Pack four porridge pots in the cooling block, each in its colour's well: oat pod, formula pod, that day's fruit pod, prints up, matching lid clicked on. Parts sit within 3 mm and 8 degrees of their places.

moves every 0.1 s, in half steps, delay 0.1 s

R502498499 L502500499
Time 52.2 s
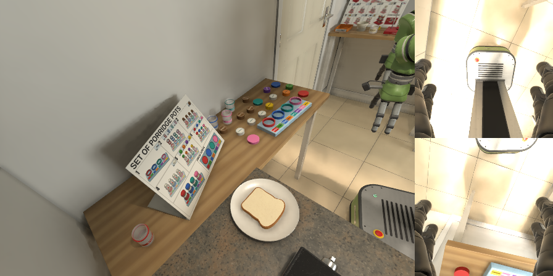C542 R673635446500600500454500411126t518426647i518574647m482574647r482426647e740600419 L638635396500600500546500589126t518574647i518426647m482426647r482574647e685599341

R502494499 L502494499
R502480499e500482500 L502480499e500480500
R502464499e500466500 L502464499e500466500
R502458499e500458500 L502456499e500458500
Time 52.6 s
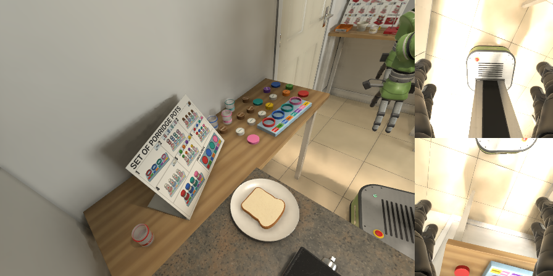C542 R673631446500600500454500411126t518426647i518574647m482574647r482426647e740596419 L638631396500600500546500589126t518574647i518426647m482426647r482574647e684595341

R502466499e500464500 L501464497e500464500
R501478497e500480500 L502480499e500480500
R501492497
hold
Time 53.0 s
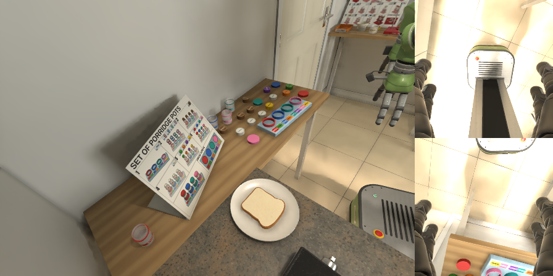C542 R673626446500600500454500411126t518426647i518574647m482574647r482426647e740591419 L638627396500600500546500589126t518574647i518426647m482426647r482574647e684591341

hold
L501498497
hold
B502501499
B508504497
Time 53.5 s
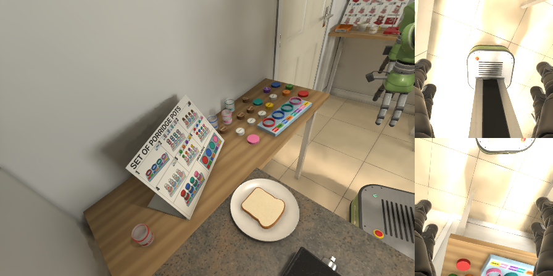C542 R673626446500600500454500411126t518426647i518574647m482574647r482426647e740591419 L638626396500600500546500589126t518574647i518426647m482426647r482574647e684590341

B516509493
B524513490
B531517487
B538521484
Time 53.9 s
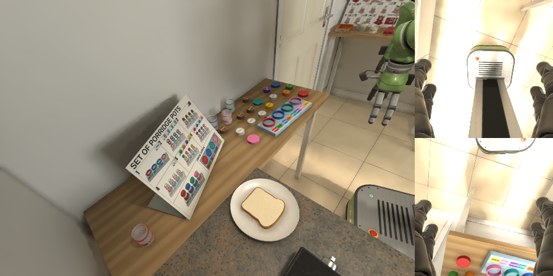C542 R666626447500600500451500413126t518426647i518574647m482574647r482426647e731591419 L629626398500600500549500587126t518574647i518426647m482426647r482574647e673591342

B544524481
B550526478
B555528477
B558530475
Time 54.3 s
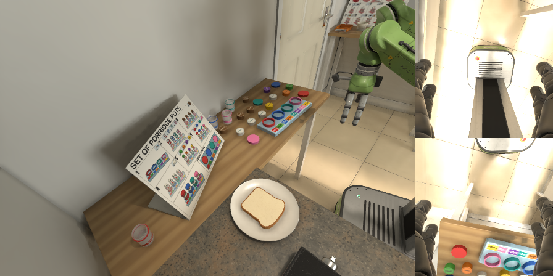C542 R647626451500600500446500416126t518426647i518574647m482574647r482426647e711591419 L608626405500600500554500584126t518574647i518426647m482426647r482574647e649590346

B561532474
B563533473
B565534473
B565534473
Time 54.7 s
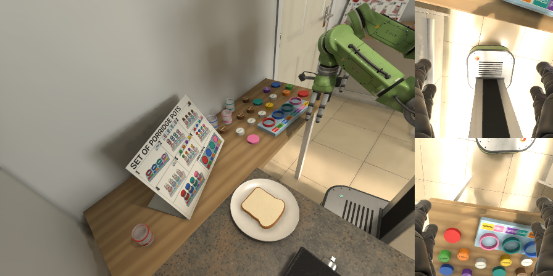C542 R624626458500600500440500420126t518426647i518574647m482574647r482426647e685591421 L581626415500600500560500580126t518574647i518426647m482426647r482574647e617590353

B563533473
B561532474
B558530475
B555528476
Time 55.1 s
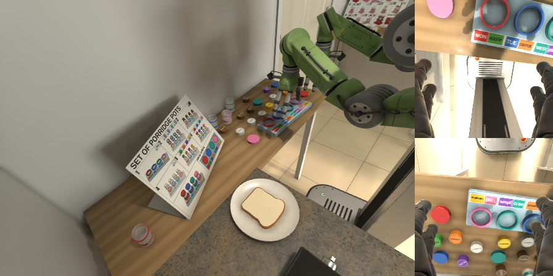C542 R601626466500600500434500425126t518426647i518574647m482574647r482426647e660591425 L555627427500600500566500575126t518574647i518426647m482426647r482574647e587590362

B550526478
B545524481
B538521484
B532517486
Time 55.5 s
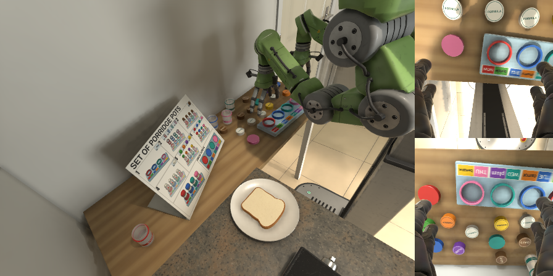C542 R585626474500600500430500429126t518426647i518574647m482574647r482426647e642591429 L537627437500600500570500571126t518574647i518426647m482426647r482574647e566590370

B524513489
B517509493
B509505497
hold
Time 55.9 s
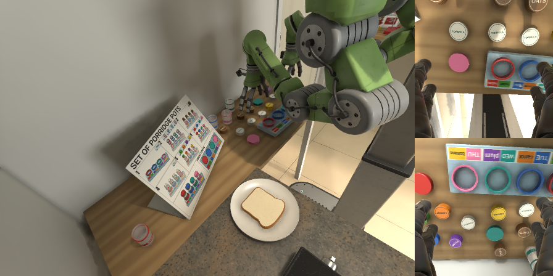C542 R579626477500600500428500431126t518426647i518574647m482574647r482426647e635591431 L530627441500600500572500569126t518574647i518426647m482426647r482574647e557590373

hold
hold
hold
hold
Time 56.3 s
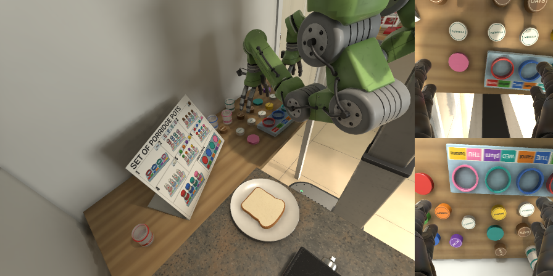C542 R580626477500600500428500431126t518426647i518574647m482574647r482426647e635591431 L531626441500600500572500569126t518574647i518426647m482426647r482574647e557590374

hold
hold
L501498499
hold
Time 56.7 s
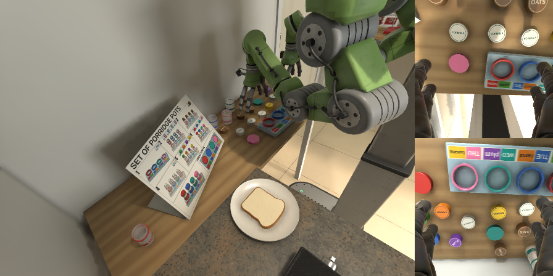C542 R579626477500600500428500431126t518426647i518574647m482574647r482426647e635591431 L530626441500600500572500569126t518574647i518426647m482426647r482574647e557590374

hold
R487502502t500503500i500498500m500498500r500502500 L487504502500480500500t500497500i500503500m500503500r500497500
R468508505t500508500i500492500m500492500r500508500 L470510508500456500500t500492500i500509500m500509500r500491500
R439514511501500501500t500512500i500488500m500488500r500512500 L451516514500424500500t500488500i500512500m500512500r500488500
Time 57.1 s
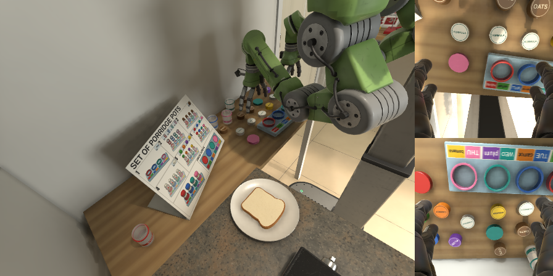C542 R577627477500600500428500431125t518430647i518571647m482571647r482429647e632592433 L528627442500600500561500579124t518570647i518430647m482430647r482570647e556592376

R415520516t500510500i500489500m500489500r500511500 L437522517500398500500t500489500i500511500m500511500r500489500
R399522519503500503500t500508500i500489500m500489500r500511500e460518528 L430524519500386500500t500492500i500511500m500511500r500489500e471520536
R393522519t500506500i500489500m500489500r500511500 L428524520500384500500t500494500i500511500m500511500r500489500e471506533
R393522519502500504500t500505500i500489500m500489500r500511500e454504525 L433522519500384503500t500495500i500511500m500511500r500489500e471496530
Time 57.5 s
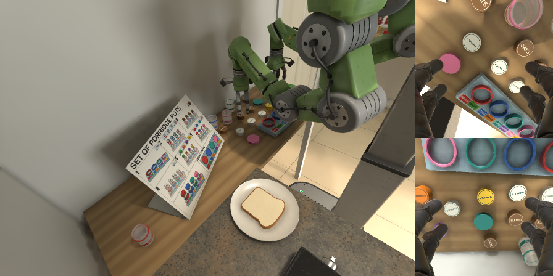C542 R557632481500600501428501431098t518442647i518556647m482556647r482444647e619594441 L514632446501600499487501599098t518558647i518444647m482444647r482556647e550595383

R394520518503500506500t500505500i500489500m500489500r500511500 L434522517500382503500t500494500i500511500m500511500r500489500e470496529
R394520518503500506500t500507500i500489500m500489500r500511500 L433520519503382503500t500493500i500511500m500511500r500489500
R393522519503500506500t500508500i500489500m500489500r500511500e452508521 L433522519501384501500t500492500i500511500m500511500r500489500e461514535
R392522521503500506500t500509500i500489500m500489500r500511500 L431520520501384501500t500492500i500511500m500511500r500489500
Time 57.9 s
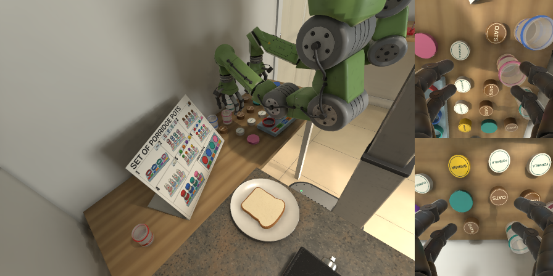C542 R535637486498600503428500431077t518450647i518543647m482543647r482457647e602593449 L499637450501600500416501555076t518550647i518458647m482458647r482543647e542596390

R393524519503500506500t500509500i500495500m500495500r500505500 L433522519500384503500t500491500i500505500m500505500r500495500
R393522519t500509500i500495500m500495500r500505500 L433522519500384503500t500491500i500504500m500504500r500496500
R400522518503500506500t500508500 L434520517501386501500t500491500
R421516516t500504500 L444518515501404501500t500497499i500508499m500508499r500492499
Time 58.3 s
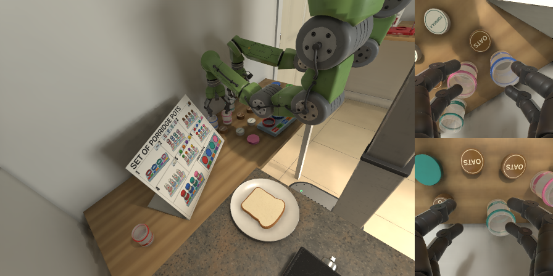C542 R512642490497600504428501431059t518461647i518536647m482536647r482464647e584590455 L484642454501600499403501474059t518539647i518464647m482464647r482536647e532600398

R448510508503500506500t500501499 L458514512501430501500t500489498i500520496m500520496r500480496
R475504503t500504499i500493499m500493499r500507499 L480504506501462501500t500497499i500504499m500504499r500496499
Rt500503500i500500499m500500499r500500499 L497498500500486503500t500499501i500494501m500494501r500506501
Ri500501500m500501500r500499500 Lt500503501
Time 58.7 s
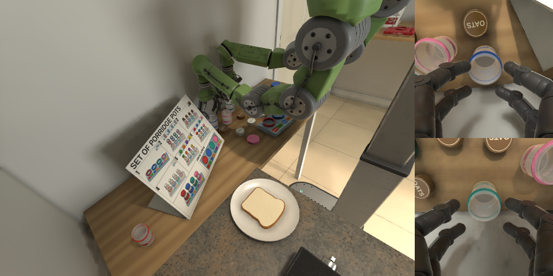C542 R504644491496600505428500431051t518465646i518532646m482532646r482468646e578588457 L478644456501600500417500444045t518533646i518472646m482472646r482528646e528601401

L504498498
hold
hold
R500516500 L499516499
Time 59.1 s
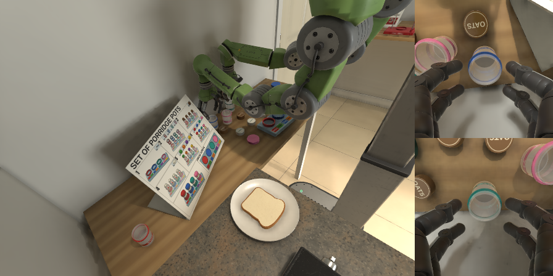C542 R505644491495600505428500431053t518465647i518535647m482535647r482465647e578588457 L478644456500600499417500444053t518535647i518465647m482465647r482535647e528601401

R499532499t500503500i500497500m500497500r500503500 L499530499t500497500i500503500m500503500r500497500
R500532497t500505500i500495500m500495500r500505500 L500530497t500495500i500505500m500505500r500495500
R501522499t500505500i500495500m500495500r500505500 L501520499t500495500i500505500m500505500r500495500
R503512500t500506500i500495500m500495500r500505500 L503510500t500495500i500505500m500505500r500495500
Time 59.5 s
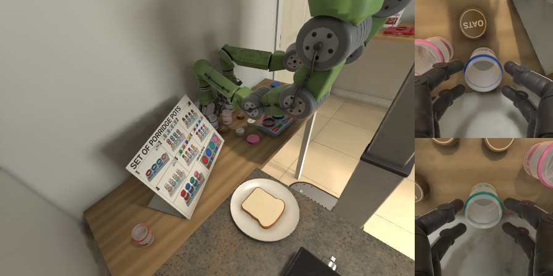C542 R504650491495600505428500431045t518470647i518531647m482531647r482469647e578591457 L477650456500600499417500444046t518531647i518469647m482469647r482531647e528603400

R503506500t500502500i500498500m500498500r500502500 L504506498t500495500i500505500m500505500r500495500
R503500500t500505499i500493499m500493499r500507499 Lt500496499i500506499m500506499r500495499
Rt500502500i500497500m500497500r500503500 Lt500498500i500502500m500502500r500498500
Rt500504499i500495499m500495499r500505499 Lt500497499i500504499m500504499r500496499
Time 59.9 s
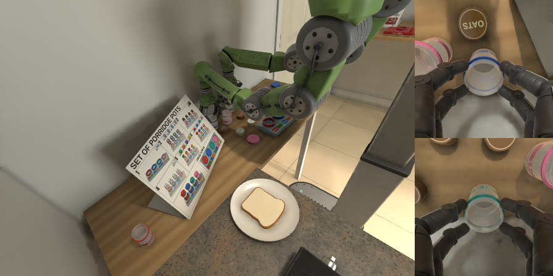C542 R504651491495600505428500431037t518474647i518527647m482527647r482474647e578591457 L478651456500600499417500444037t518527646i518473647m482473647r482527647e529604400

Rt500508498i500490497m500490497r500510497 L501496499t500493498i500510497m500510497r500490497
R504486498t500509497i500487496m500487496r500513496 L501486499t500489497i500516495m500516495r500484495
R508470497t500507498i500490497m500490497r500510497 L503470500i500514496m500514496r500486496
R527456489t500505499i500492498m500492498r500507498 L508442500t500492498i500512497r500487497
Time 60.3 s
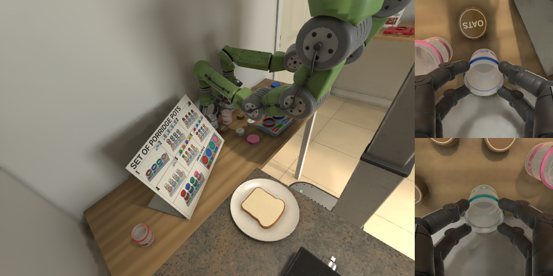C542 R504648491495600505428500431034t519475646i518526646m482525646r482475646e579590457 L477648456500600500417500444034t519524646i518475646m482474646r482526646e528603400

R551450482t500504499i500493498m500493498 L517420500t500493498i500511497m500512497r500489497
R576454476m500494499r500506499 L534412499500498500500t500494499i500510498m500510498r500490498
R593462470t500504499i500494499r500505499 L554418499500496500500t500495499i500509498m500509498r500491498
R602476465m500495499 L576436498500494500500t500496499i500508498r500492498
